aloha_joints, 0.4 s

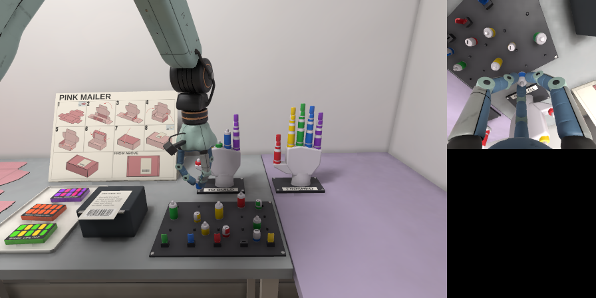R joints -10 28 106 -2 36 -47, 458 84 93, 1 0 -100, 52 85 1, 12, tips 0 -13 146, 13 8 146, -12 7 146. Torso joints 258. Base. Camera -16 -276 400, 80 48 -36, 51 -86 -3
[-0.173, 0.496, 1.855, -0.043, 0.631, -0.817, 0.09, 0.000, -0.013, 0.146, 0.013, 0.008, 0.146, -0.012, 0.007, 0.146, 0.258, 0.000, 0.000, 0.000]

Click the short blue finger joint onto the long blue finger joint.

[-0.156, 0.492, 1.567, -0.029, 0.924, -0.850, 0.00, 0.000, -0.006, 0.142, 0.003, 0.002, 0.140, -0.002, 0.001, 0.141, 0.258, 0.000, 0.000, 0.000]
